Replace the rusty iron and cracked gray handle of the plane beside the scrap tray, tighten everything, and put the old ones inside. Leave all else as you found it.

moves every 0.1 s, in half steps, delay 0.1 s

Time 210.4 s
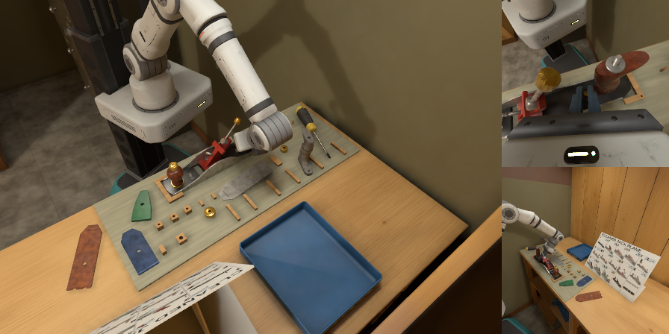C549 R496665418473574562592501539008e461570439

R500500500500536500500
R500500500498528500500
R500498500500516500500
hold
R498496500
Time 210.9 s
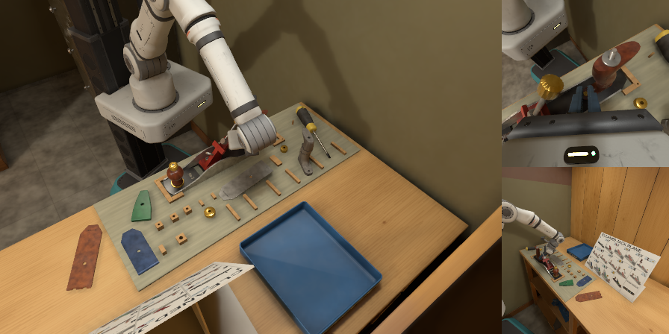C549 R497665418489574566599500516008e456568438

hold
hold
R498496500500500502506
hold
hold
hold
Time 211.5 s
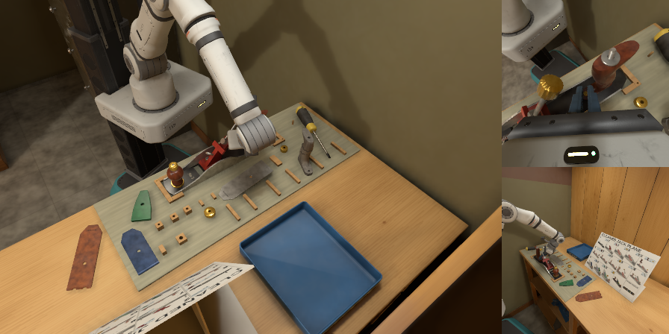C549 R497665418489574566599501516012e456568438

R501492492
R504478480
R505464469
R505462467
R504470474
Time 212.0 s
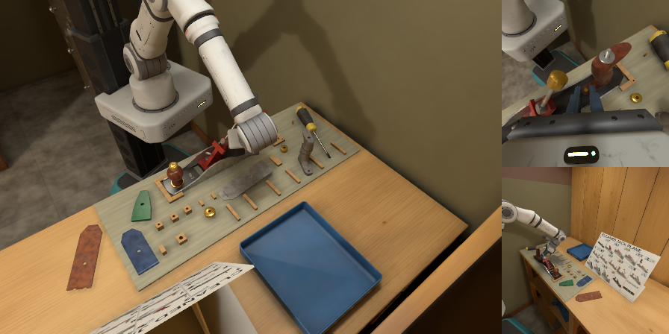C549 R497660415489574566599501516014e456568437

hold
hold
hold
hold
R507482485499486486540
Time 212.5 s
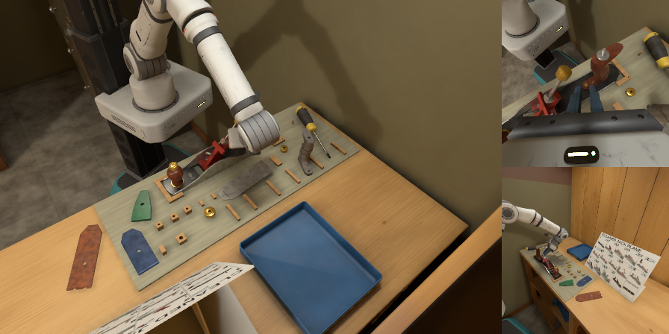C549 R498657411489574566599501516014e455569436

R515468466497470472540
R521462446492450455540
R522472438487432443540
R516492436478422438534
R507516443470420441500
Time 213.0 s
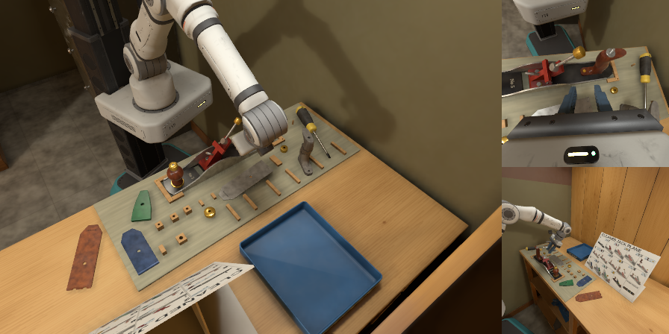C549 R502650400491582557580472553038e455569436

R497532450467418445500
R492540459465414451500
R487542465464412457500
R483540469464410463500
R480536476467406469500
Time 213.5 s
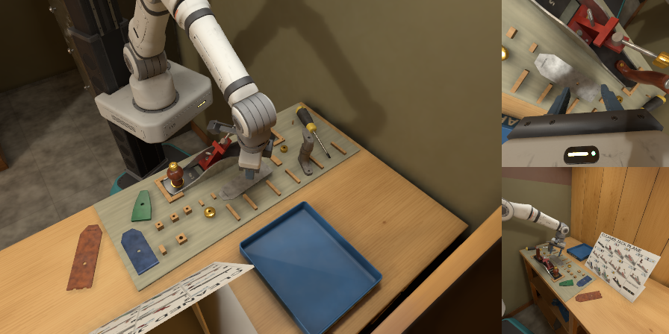C549 R501659389500596527506473596059e452565440

R480530480468406475500
R481520486472418481500
R483508490479434488500
R489502493487462495500
R496500498496486498500
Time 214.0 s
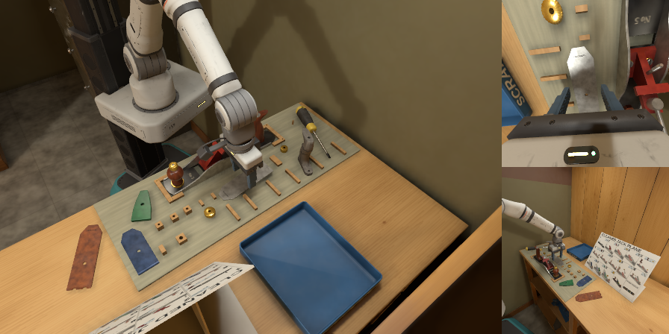C549 R496665385506600507439498579059e447559445

hold
R500500500500500500500
hold
R502510500502500500500
R502522502506500499500
R502526502
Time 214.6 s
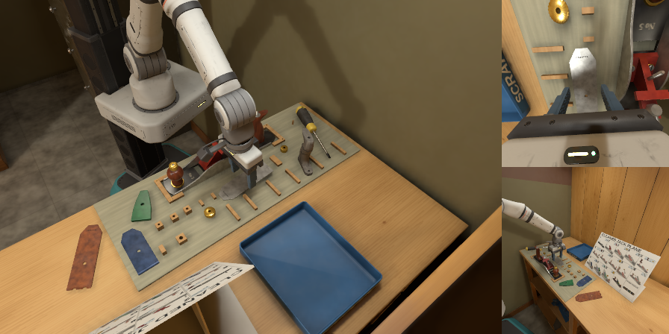C549 R496665385506600506437499577059e446559445

R502520502
hold
hold
R500500500
hold
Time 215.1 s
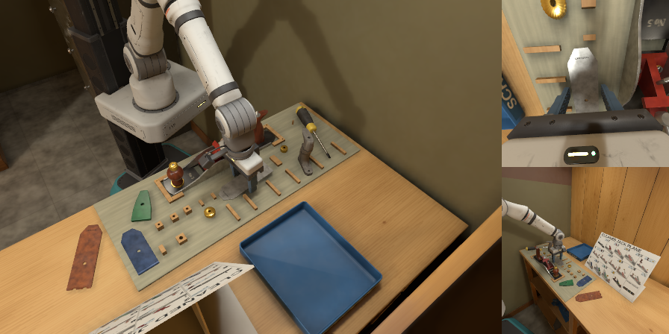C549 R496670385506599508437498577059e448561443

R500500500500500500493
hold
hold
R500500500500500500493
hold
R500500500500500500493
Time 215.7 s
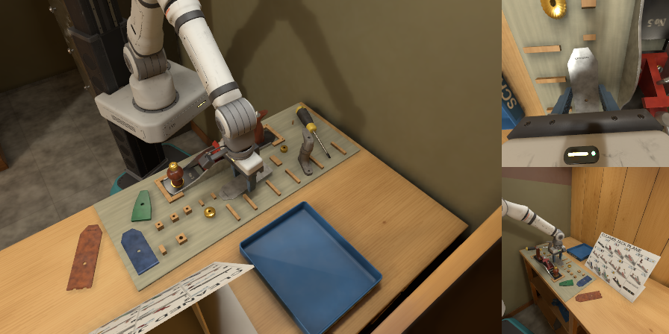C549 R496670385506599508437498577050e448561443

R498496500500502500500
R498476500502510500500
R494454503504526500500
R487432507510558499500
R477422510516588499500
R471416513522602500500
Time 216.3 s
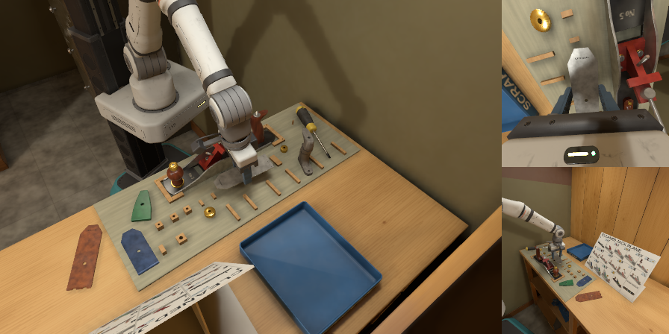C549 R495660386510599511461494592050e445558446

R467418515526606502500
R463424517528606501500
R460428520532604503500
R456432524537602505500
R454436524541602506500
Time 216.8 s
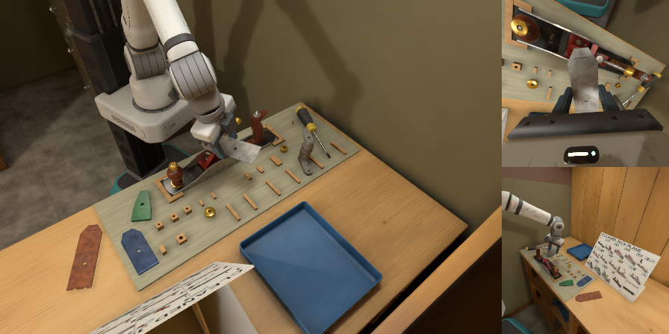C549 R486640390523595520550471582050e434552454

R452446527543600508500
R450458527547598508500
R454480526551596509500
R458502524555594511500
R472532519559590513500
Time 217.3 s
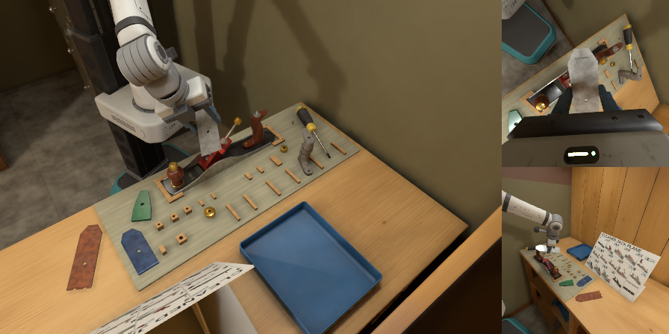C549 R474630397539587531592460499050e425548461

R485556511564586514500
R498576502566580516500
R510580497562572516500
R516568500545550512500
R516546504525528506500
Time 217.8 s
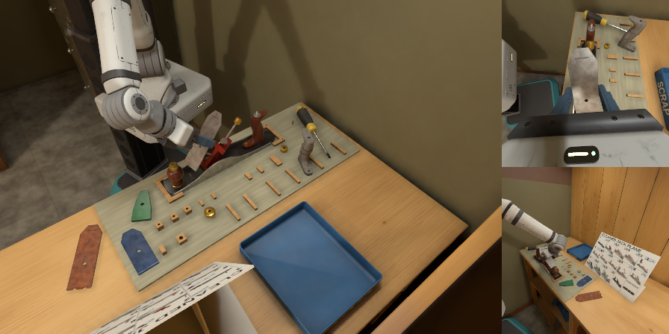C549 R473646399554573542567494426050e424552450

R509522505510512503500
hold
R500498500500500500500
hold
hold
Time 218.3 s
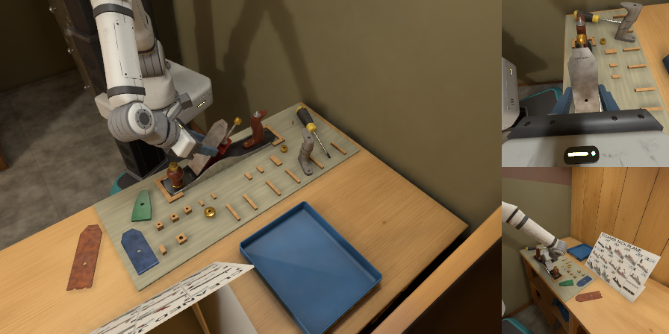C549 R474651399556571543561501420050e425554446

hold
R502502502
R506506503498502500500
R508508503
R507506505
R502504504
hold
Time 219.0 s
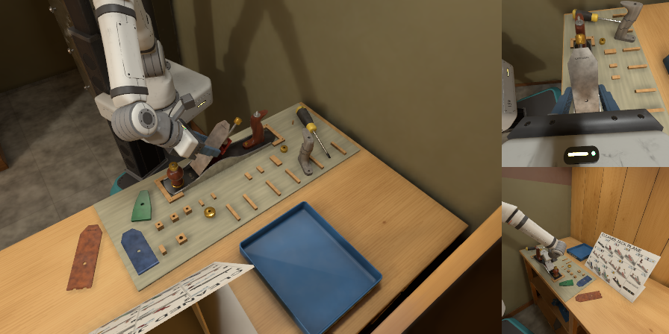C549 R476652400556571542560500420050e425554446

hold
R507508505
R515516511
R517520512
R511514509
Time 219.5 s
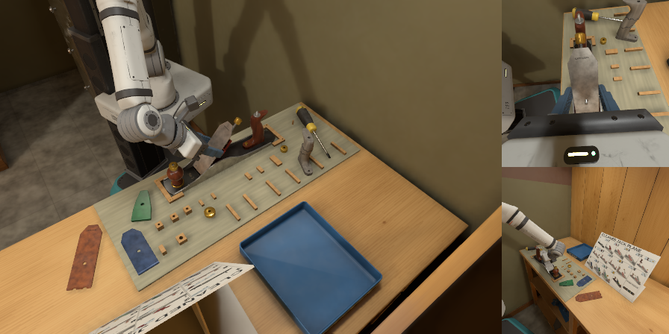C549 R478655402556571542560500420050e426554446

R505508506
hold
hold
R500500500500500500510
R500500500500500500508
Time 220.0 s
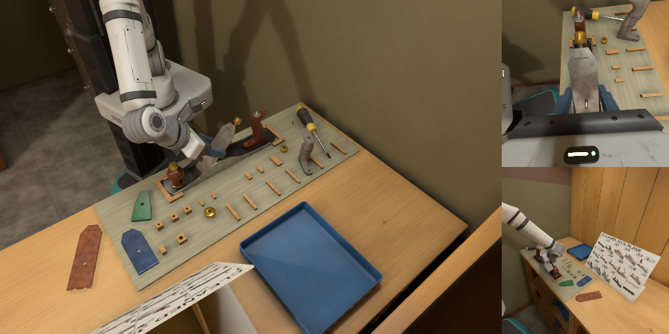C549 R479656403556571542560500420050e427554445

hold
hold
R498496498
R489482491498498500500
R476466478492492501500
R460448460474476500500
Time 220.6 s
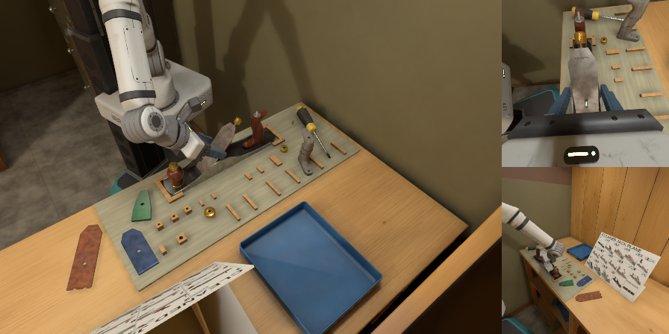C549 R478655402556571542560500420058e427554446

R446442441456458500500
R437452424446446501500
R431474410446440503500
R429500402450438505500
R431518402454436506500
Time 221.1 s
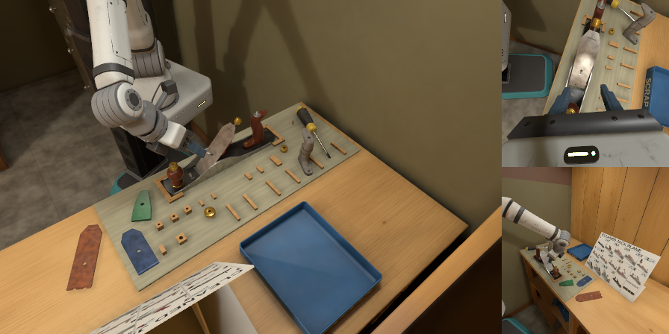C549 R464644386542585531584476451058e423553448

R433534404459436510500
R437544403463438512500
R439552403467438513500
R441556405469438515500
R445562409469438517500
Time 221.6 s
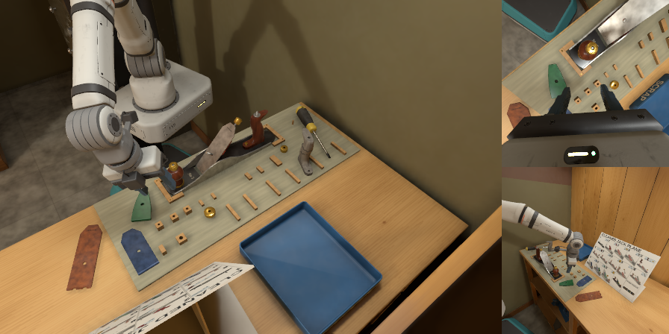C549 R447652361522596518596476512058e423560435

R450562412472442521500
R457554426476450520500
R471542443482462518500
R485524469489478511500
hold
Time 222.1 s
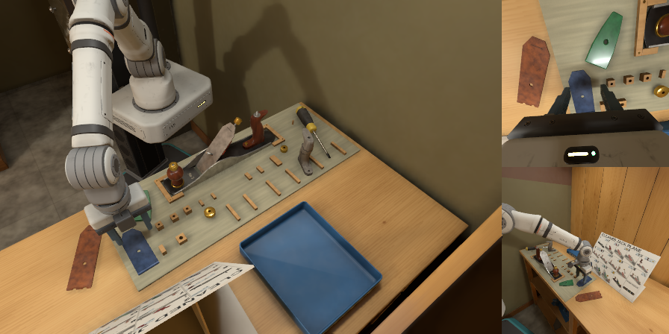C549 R436665341502600502582497557058e423569424

hold
hold
R500512502
R498522504
R498526502
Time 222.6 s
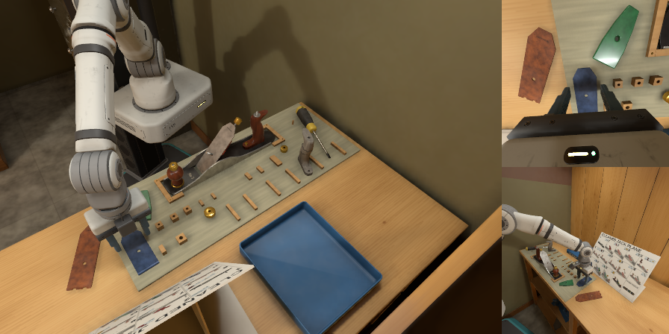C549 R435667340500600500580500560058e424569423

R500518500
R500510500
hold
hold
R500500502500500500493
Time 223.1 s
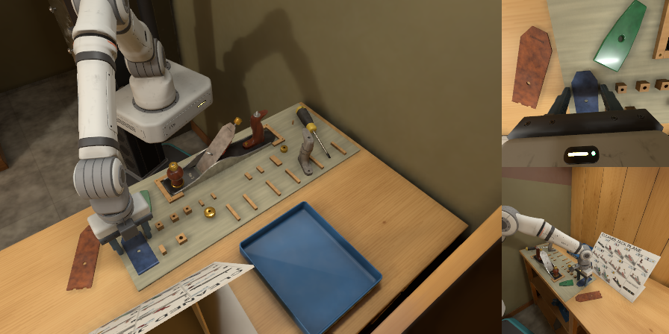C549 R435671340500600500580500560058e424570422

hold
R500500500
R500500498500500500493
hold
hold
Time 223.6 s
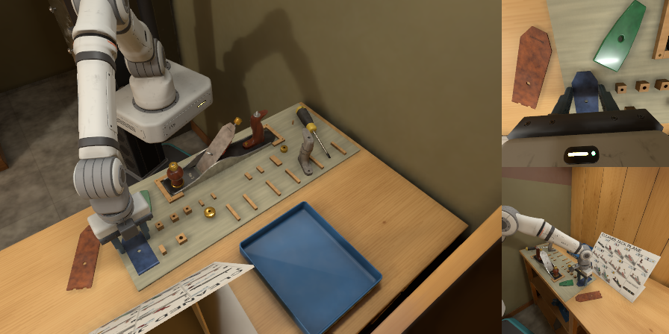C549 R435671340500600500580500560049e424570422

R502488504502504498500
R505468508504512496493
R512442525505528493504
R523424550509546491500
R535418573515558489500
R540418585519562486500
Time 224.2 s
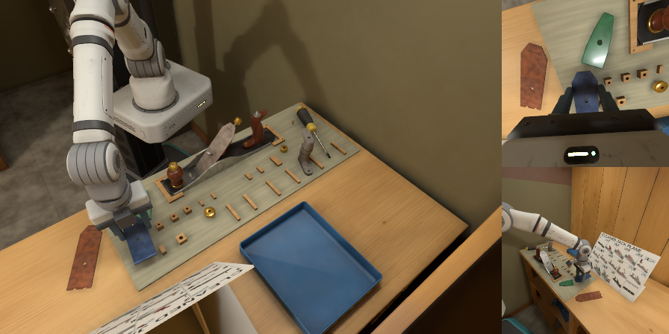C549 R438661345504600504590494544048e423566427

R544424588523564486500
R547426590525564488500
R549432594529564489500
R551436596531564489500
R555446597535562489500
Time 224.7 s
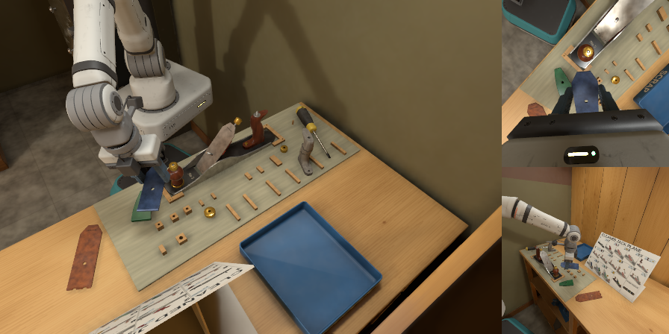C549 R449642368520597516598482488049e423554444

R561456599541560488500
R565480598545558488500
R571510592549556487500
R567544572549546485500
R556572543545534484500
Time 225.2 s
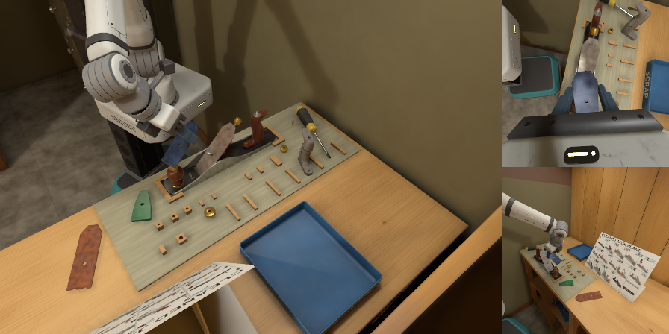C549 R464635392541585532575488435049e422549456

R540578522533524487500
R527562514521514490500
R515536509
R506514503
hold
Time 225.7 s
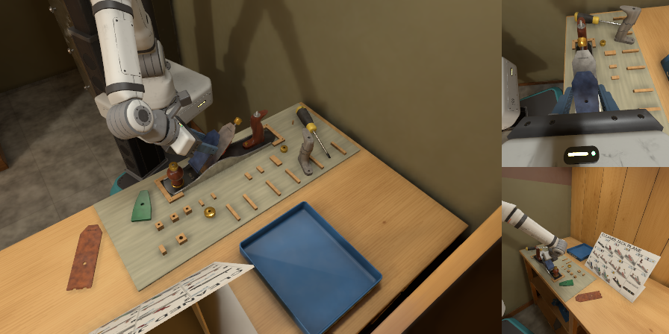C549 R474650399556571543561500421049e425554446

hold
hold
R502504502
R505506506
R507508505498500502500
